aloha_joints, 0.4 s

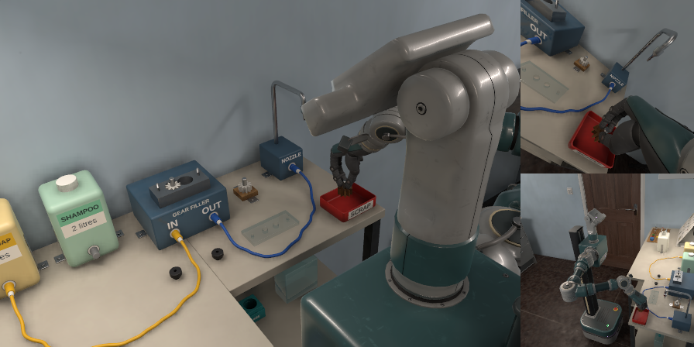R joints 100 81 -99 116 -112 61 -139, 512 -320 883, 0 0 -100, 100 0 0, 4, tips 15 37 124, 24 55 125, 6 57 125, -10 42 56, -22 42 51. Torso joints 569. Base. Camera -149 300 1491, 73 -43 -54, -55 -83 -7
[1.739, 1.415, -1.723, 2.027, -1.952, 1.057, -2.426, 0.04, 0.015, 0.037, 0.124, 0.024, 0.055, 0.125, 0.006, 0.057, 0.125, -0.010, 0.042, 0.056, -0.022, 0.042, 0.051, 0.569, 0.000, 0.000, 0.000]

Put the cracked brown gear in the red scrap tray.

[1.735, 1.428, -1.724, 2.027, -1.950, 1.051, -2.439, 0.00, 0.016, 0.044, 0.122, 0.023, 0.053, 0.124, 0.006, 0.052, 0.123, -0.010, 0.042, 0.056, -0.021, 0.041, 0.052, 0.569, 0.000, 0.000, 0.000]
